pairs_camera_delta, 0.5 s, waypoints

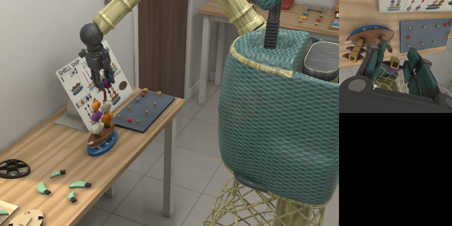R -265 -128 1901, 10 70 70, 67 -57 47, 44. Base. Camera 1134, 2 -86 -50

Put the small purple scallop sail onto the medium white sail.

position x=-15 y=+1 z=+7 rotation rx=-2.5 ry=+2.0 rz=-2.5 grip=-9 | base forward=+0 left=+0 turn_left=+0.0
